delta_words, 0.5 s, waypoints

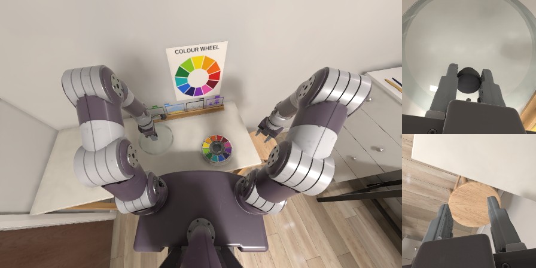R 337 647 351, 0 100 0, -68 0 73, 46. L -266 671 369, 0 100 1, -28 -1 96, 29. Base. Head 0 60. Camera 1560, 0 87 50, 100 0 0

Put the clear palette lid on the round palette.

R right 0 ccw 1 L right 113 up 32 near 15 cw 1 close 10 B500500500
